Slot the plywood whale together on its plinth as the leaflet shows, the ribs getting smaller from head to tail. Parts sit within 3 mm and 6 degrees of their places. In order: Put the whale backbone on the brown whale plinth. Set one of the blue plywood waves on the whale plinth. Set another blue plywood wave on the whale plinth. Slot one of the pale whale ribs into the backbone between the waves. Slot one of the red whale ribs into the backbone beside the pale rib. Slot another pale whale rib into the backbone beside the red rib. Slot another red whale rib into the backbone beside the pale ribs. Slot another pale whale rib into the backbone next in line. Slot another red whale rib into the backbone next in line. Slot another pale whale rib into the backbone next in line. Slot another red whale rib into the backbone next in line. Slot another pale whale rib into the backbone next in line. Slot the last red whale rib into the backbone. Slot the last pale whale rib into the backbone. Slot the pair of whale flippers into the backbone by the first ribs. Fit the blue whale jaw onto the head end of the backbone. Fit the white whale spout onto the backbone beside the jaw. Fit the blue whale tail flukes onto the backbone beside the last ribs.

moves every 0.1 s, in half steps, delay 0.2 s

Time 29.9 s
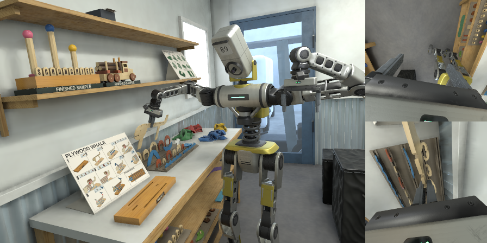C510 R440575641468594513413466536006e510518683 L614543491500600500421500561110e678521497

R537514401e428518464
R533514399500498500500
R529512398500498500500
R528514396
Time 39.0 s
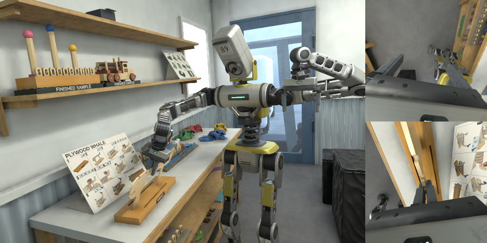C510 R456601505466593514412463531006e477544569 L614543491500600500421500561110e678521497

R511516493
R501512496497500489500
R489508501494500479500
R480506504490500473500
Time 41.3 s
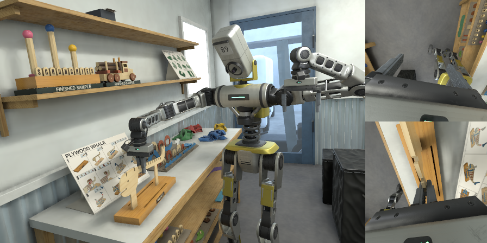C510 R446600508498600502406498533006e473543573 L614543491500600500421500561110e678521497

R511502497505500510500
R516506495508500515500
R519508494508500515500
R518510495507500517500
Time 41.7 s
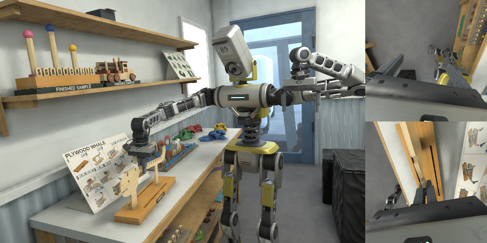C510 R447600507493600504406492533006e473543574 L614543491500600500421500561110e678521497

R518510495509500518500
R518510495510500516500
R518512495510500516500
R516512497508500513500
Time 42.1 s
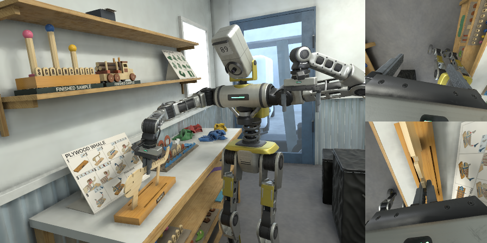C510 R451601506479597509408477532006e474543572 L614543491500600500421500561110e678521497

R511510497507500511500
R506508500
R502506501
hold
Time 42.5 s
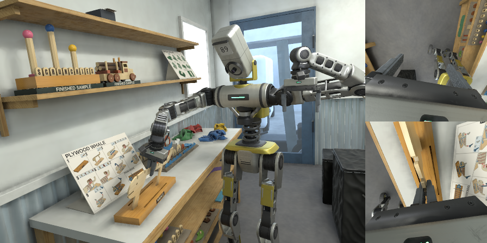C510 R454602505469594513411466531006e476544570 L614543491500600500421500561110e678521497

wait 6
R500504500504500499500
R500502500506500500500
R500506500
R499512502
R499516502503500499500
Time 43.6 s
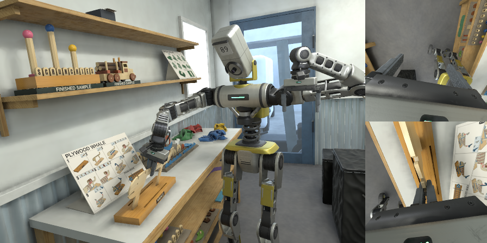C510 R455602505468594514411465531006e477544568 L614543491500600500421500561110e678521497

R500516500
R503516497
R508518496
R510518495
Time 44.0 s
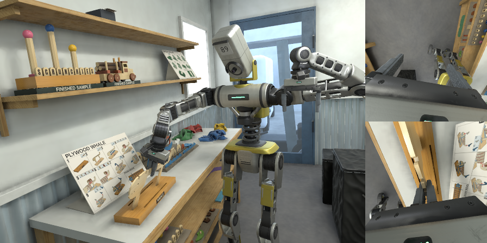C510 R455602505467593515412464530006e477544568 L614543491500600500421500561110e678521497

R510518495
R503514499498500487500
R491510501494500479500
R479508506492500474500
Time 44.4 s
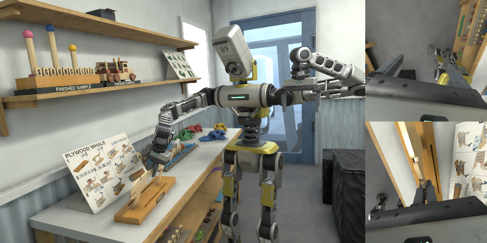C510 R457603504465592516413462530006e478544567 L614543491500600500421500561110e678521497

R472508508491500470500
R470510509491500470500
R468514508491500470500
R470520507494500475500
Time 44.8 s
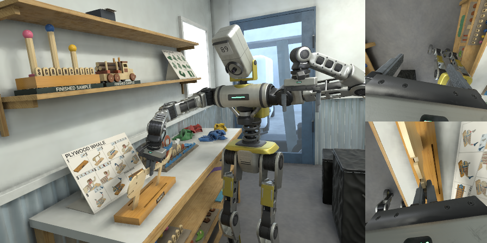C510 R453602506479597512408476531006e475544570 L614543491500600500421500561110e678521497

R473524506494500479500
R480530504497500484500
R485526501497500489500
R495510503
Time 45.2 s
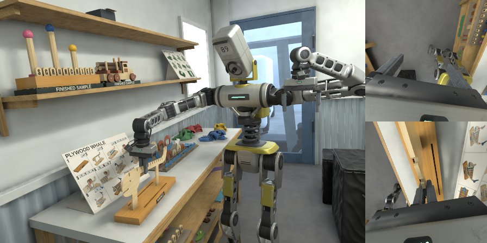C510 R447602508496600506406494532006e474544572 L614543491500600500421500561110e678521497

R498510499
R498512499
hold
hold
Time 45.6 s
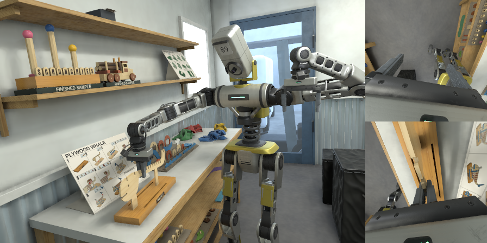C510 R446605508501600505405499533006e475545571 L614543491500600500421500561110e678521497

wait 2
R498510499500500500518
R498508499
R498494499
R501466498
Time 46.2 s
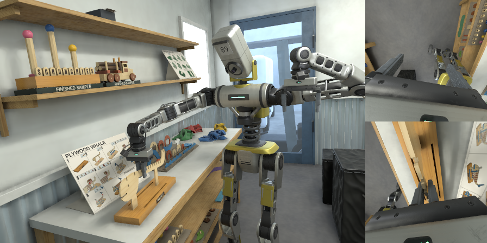C510 R446606508501600505405500533023e475545570 L614543491500600500421500561110e678521497

R502440501
R501428509
R501444540500496500500
R505468573500494500503
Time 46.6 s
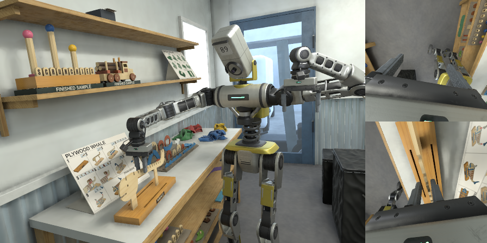C510 R446598508501600505405499532024e474542571 L614543491500600500421500561110e678521497

R508492597498492499500
R510508604498492499500
R511516609501490498500
R512516609501490498500
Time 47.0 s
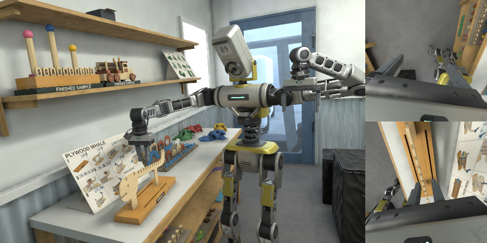C510 R447592525500600504404499528027e465541589 L614543491500600500421500561110e678521497

R511518609501490498500
R511518607501492498500
R512522605501492498500
R510528604499490497500
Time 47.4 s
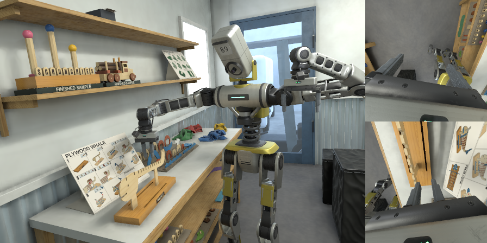C510 R449595548500600504402499521027e461542614 L614543491500600500421500561110e678521497

R509538602499490497500
R511546596500492500500
R509550583500494500500
R507550568500494500500
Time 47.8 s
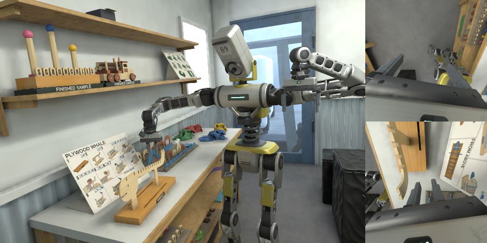C510 R451602570501600503401500514027e464540637 L614543491500600500421500561110e678521497

R505542548
R505532531501498498500
R501518515
hold
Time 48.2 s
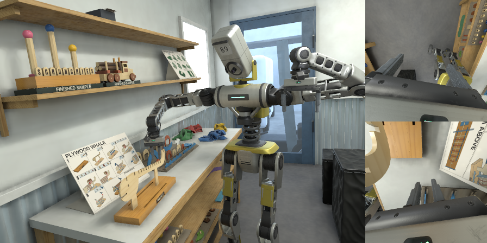C510 R453611583500600503401500511027e469537649 L614543491500600500421500561110e678521497

hold
hold
B499500497
B498500487
B495500472
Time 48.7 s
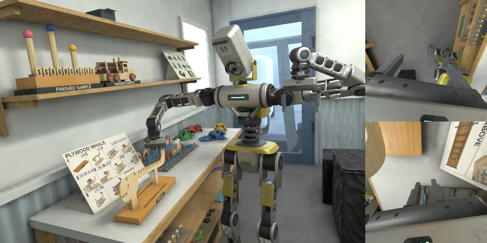C510 R453613584501600503401501511027e469537650 L614543491500600500421500561110e678521497

R499500502 B493500457
R501500504 L497500501 B490501445
B489501436
B488501431
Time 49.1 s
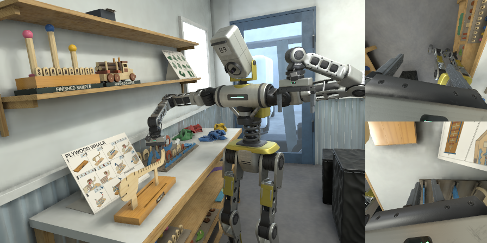C510 R454613596501600503402501518027e475537660 L607543491500600500425500567110e671521492

B487500430
B487500432
B489501437
R500500500 B491501446
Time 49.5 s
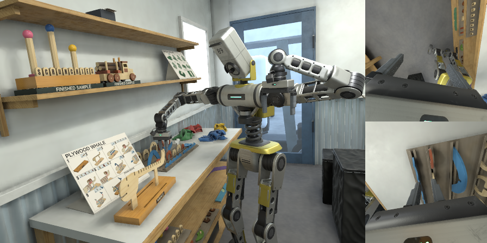C510 R461613627502600502407501538027e495537685 L590544492500600500440500580110e653521481

B493501458
B495500473
R499500497 B498500488
L503500499
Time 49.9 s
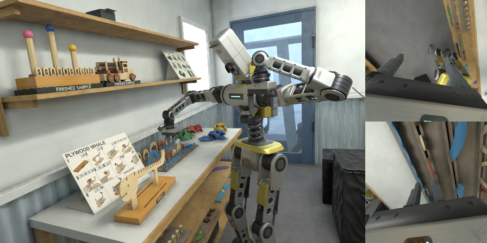C510 R472613650502600502415501552027e515537702 L576544496500600500454500589110e637521474

hold
hold
hold
hold
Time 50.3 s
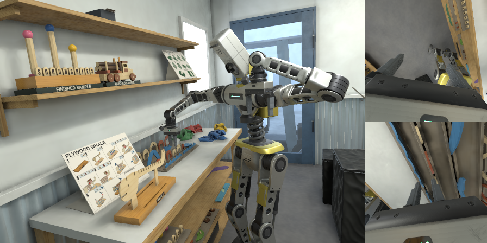C510 R473613652502600502416501554027e517537703 L575544497500600500456500590110e635521473

hold
R508500513500498500500
R518500529500496500500
R532502549500494500500
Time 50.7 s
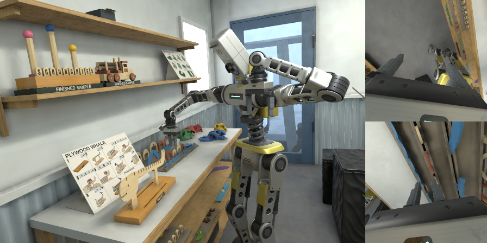C510 R473613653502600502416501554027e517537703 L575543497500600500456500590110e635521473

R542502564497494501500
R550502579497492501500
R557502588499490502500
R559508591500488500500
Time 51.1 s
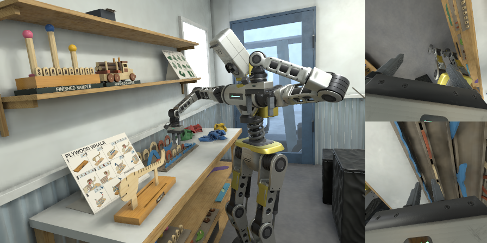C510 R481613664501600501414500550027e526531709 L575543497500600500456500590110e635521473

R557512588498490499500
R550520579498492499500e556464510
R543526569499492502500
R531524552499494502500
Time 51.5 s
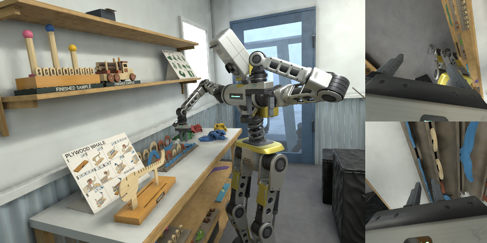C510 R493615684501600501410500544027e541519713 L575543497500600500456500590110e635521473

R522516535500496500500
R511508516
hold
hold
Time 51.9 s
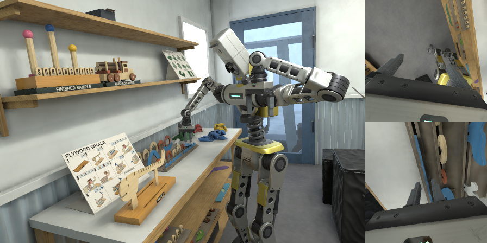C510 R499620694500600500408500540027e547515714 L575543497500600500456500590110e635521473

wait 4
R503506505
R504512508
R504528508
R501540503
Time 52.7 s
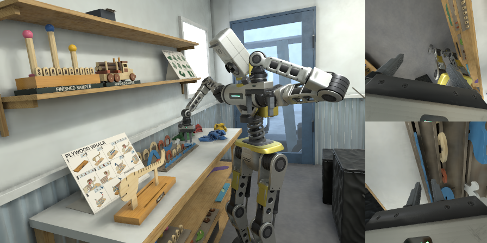C510 R500620694500600500408500540027e548515714 L575543497500600500456500590110e635521473

R500542500500502500500
R500536500
R500520500500500500500
R500506500
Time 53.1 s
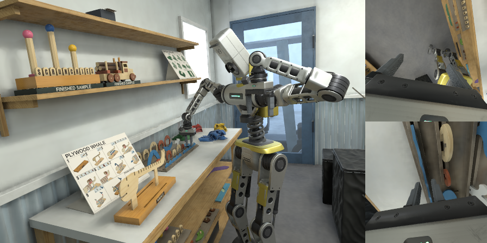C510 R500628695500600500408500540027e543518714 L575543497500600500456500590110e635521473

hold
hold
R500500500500500500473
hold
hold
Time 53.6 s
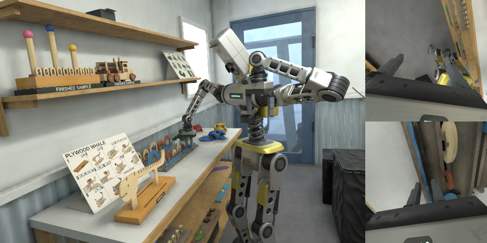C510 R500630695500600500408500540027e542519714 L575543497500600500456500590110e635521473

hold
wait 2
R500484500
R499466497
R488448486501502498500
